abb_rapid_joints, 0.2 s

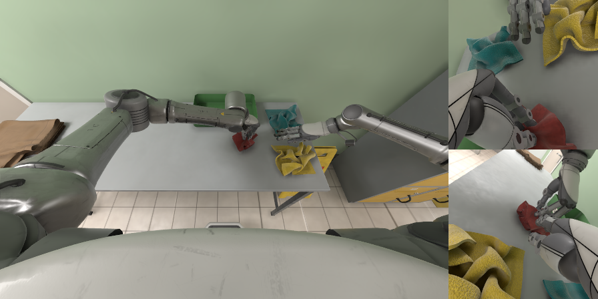R joints 28 74 -44 106 112 -51 -61, 526 -351 864, 1 12 -99, 21 97 12, 39, tips 30 105 101, 29 155 105, 5 166 110, -19 157 106. L joints 70 23 -85 95 57 -54 31, 580 -112 859, -8 16 -98, -45 88 18, 2, tips 17 -39 135, 26 -56 136, 6 -58 136, -12 -51 131. Torso joints 769. Base. Head 0 57. Camera 126 -3 1454, 54 0 -84, 0 -100 0
T_ROB_R: MoveAbsJ [28.4,74.5,-43.7,105.9,112.0,-50.5,-60.7], vmax, fine, tool0;
T_ROB_R: g_MoveTo 39.3;
T_ROB_R: Set_thumb [30.5,104.7,101.0];
T_ROB_R: Set_index [28.6,154.9,104.6];
T_ROB_R: Set_middle [4.7,165.7,110.3];
T_ROB_R: Set_ring [-18.9,156.7,105.6];
T_ROB_L: MoveAbsJ [69.7,22.7,-84.8,95.0,56.9,-53.6,30.7], vmax, fine, tool0;
T_ROB_L: g_MoveTo 1.8;
T_ROB_L: Set_thumb [16.6,-39.0,134.7];
T_ROB_L: Set_index [26.0,-55.7,135.9];
T_ROB_L: Set_middle [6.5,-58.3,136.1];
T_ROB_L: Set_ring [-11.6,-50.9,130.7];
Set_torso [769.3];
Set_base [0.0,0.0,0.0];
Set_head [0.0,57.2];

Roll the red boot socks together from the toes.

T_ROB_R: g_MoveTo 38.9;
T_ROB_R: Set_thumb [30.2,103.8,101.8];
T_ROB_R: Set_middle [4.5,165.1,110.8];
T_ROB_R: Set_ring [-18.9,156.7,105.7];
T_ROB_L: MoveAbsJ [69.5,22.8,-84.7,95.0,56.8,-53.3,30.6], vmax, fine, tool0;
T_ROB_L: g_MoveTo 0.0;
T_ROB_L: Set_thumb [17.1,-49.5,130.6];
T_ROB_L: Set_index [24.1,-50.3,133.5];
T_ROB_L: Set_middle [6.3,-57.3,134.4];
T_ROB_L: Set_ring [-11.6,-54.6,131.5];
Set_head [0.1,57.2];
